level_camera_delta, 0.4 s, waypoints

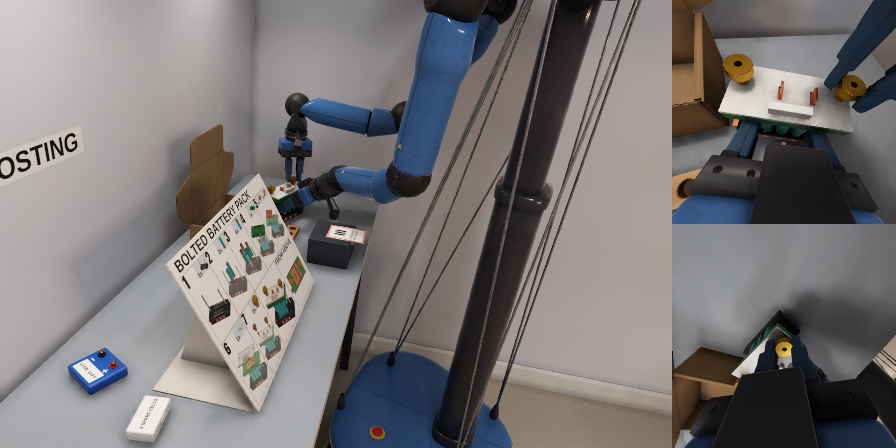R -81 536 1412, 0 100 0, 94 0 34, 23. L -86 605 1351, -66 61 44, 55 0 84, 62. Base. Camera 652, 4 44 90, 100 -10 0

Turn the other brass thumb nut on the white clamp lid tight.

R500500500500605500498 L499500499500499499496
